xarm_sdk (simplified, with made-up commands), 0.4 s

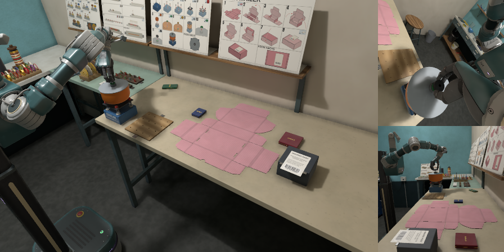R 522 -58 240, 0 0 -100, -81 -58 -1, 25, tips 15 26 124, 24 66 125, 7 66 125, -10 43 55, -22 42 50. Base. Camera -202 -1177 834, 60 53 -60, 60 -79 -9
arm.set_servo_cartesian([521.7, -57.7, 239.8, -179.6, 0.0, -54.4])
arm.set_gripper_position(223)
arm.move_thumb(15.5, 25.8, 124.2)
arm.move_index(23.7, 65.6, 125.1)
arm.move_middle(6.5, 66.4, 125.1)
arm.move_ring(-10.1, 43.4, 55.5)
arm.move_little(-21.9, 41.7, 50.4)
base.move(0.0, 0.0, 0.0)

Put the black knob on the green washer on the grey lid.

arm.set_servo_cartesian([522.3, -58.1, 234.5, -179.6, 0.0, -54.4])
arm.set_gripper_position(93)
arm.move_thumb(16.5, 39.4, 121.2)
arm.move_index(22.7, 59.6, 123.6)
arm.move_middle(5.5, 58.8, 123.3)
arm.move_ring(-10.4, 42.8, 55.6)
arm.move_little(-21.5, 41.7, 50.4)
base.move(0.1, 0.0, 0.0)
